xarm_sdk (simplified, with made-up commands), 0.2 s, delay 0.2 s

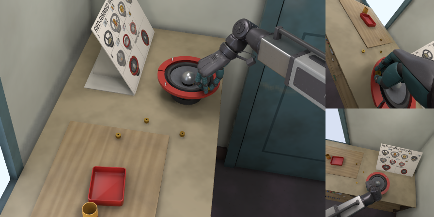R 589 -267 115, -1 -2 -100, 75 66 -2, 9, tips 14 35 121, 24 58 122, 6 60 122, -8 29 64, -17 31 56. Base. Camera 383 818 1059, 23 -68 -70, -92 -37 7
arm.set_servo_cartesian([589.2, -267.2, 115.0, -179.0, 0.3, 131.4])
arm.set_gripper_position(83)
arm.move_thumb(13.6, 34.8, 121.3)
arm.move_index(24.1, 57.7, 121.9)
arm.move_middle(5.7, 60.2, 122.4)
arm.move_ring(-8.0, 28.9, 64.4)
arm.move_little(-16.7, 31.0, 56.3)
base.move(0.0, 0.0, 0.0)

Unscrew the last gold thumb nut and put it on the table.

arm.set_servo_cartesian([590.0, -268.1, 115.0, -179.8, -0.7, 183.0])
arm.set_gripper_position(0)
arm.move_thumb(17.6, 44.8, 117.3)
arm.move_index(22.9, 52.6, 121.1)
arm.move_middle(5.7, 55.0, 120.4)
arm.move_ring(-8.5, 29.3, 63.3)
arm.move_little(-15.9, 31.0, 56.8)
base.move(0.1, -0.1, 0.0)
